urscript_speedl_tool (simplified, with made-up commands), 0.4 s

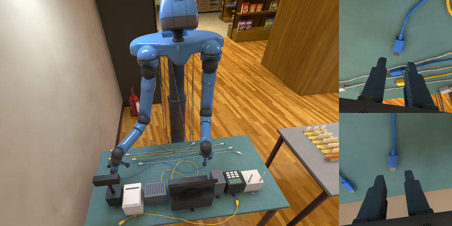R -465 1123 686, -37 93 -5, 12 0 -99, 28. L 234 1122 800, 18 93 33, -88 0 47, 28. Base. Camera 1195, -3 64 77, 100 5 0

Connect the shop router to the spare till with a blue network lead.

right: speedl(in_tool([0.009, -0.002, 0.036, 0.09, 0.00, 0.22]), a=5)
right: rq_move(200)
left: speedl(in_tool([0.021, 0.002, 0.047, 0.00, 0.00, 0.00]), a=5)
left: rq_move(200)
set_base([0.000, 0.000, 0.000])
